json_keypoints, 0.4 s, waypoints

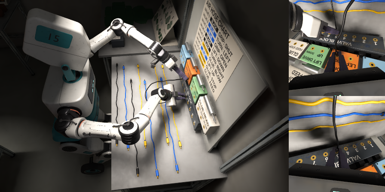R 689 -1 69, 71 31 -63, -3 91 42, 13. L 693 53 199, 69 -32 -65, 1 91 -42, 14. Base. Camera 374 -656 1037, 6 58 -82, 100 -10 0
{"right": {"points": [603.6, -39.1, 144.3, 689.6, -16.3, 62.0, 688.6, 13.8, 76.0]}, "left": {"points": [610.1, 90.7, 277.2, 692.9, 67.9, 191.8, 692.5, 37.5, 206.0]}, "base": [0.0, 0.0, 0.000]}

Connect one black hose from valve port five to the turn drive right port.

{"right": {"points": [605.0, -38.5, 143.7, 690.7, -21.0, 58.5, 689.3, 20.1, 77.5]}, "left": {"points": [607.1, 90.1, 275.0, 692.4, 73.2, 189.4, 691.8, 32.8, 208.4]}, "base": [0.8, -0.2, -0.001]}
